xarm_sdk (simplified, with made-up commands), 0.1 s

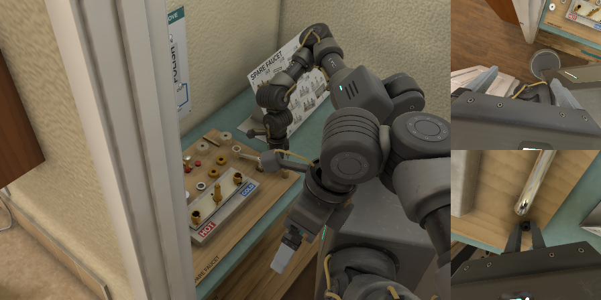R 288 -422 27, 0 0 -100, 23 -97 0, 19. L 196 244 554, 21 2 -98, -36 -93 -10, 110. Base. Camera 217 658 1129, 16 -70 -69, -98 -21 0
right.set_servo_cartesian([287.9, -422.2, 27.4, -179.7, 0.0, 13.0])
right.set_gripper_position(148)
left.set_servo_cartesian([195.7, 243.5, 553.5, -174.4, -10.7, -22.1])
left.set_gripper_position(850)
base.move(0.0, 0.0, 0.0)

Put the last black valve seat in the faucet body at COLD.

right.set_servo_cartesian([288.0, -422.2, 35.2, -179.7, -0.1, 13.0])
right.set_gripper_position(85)
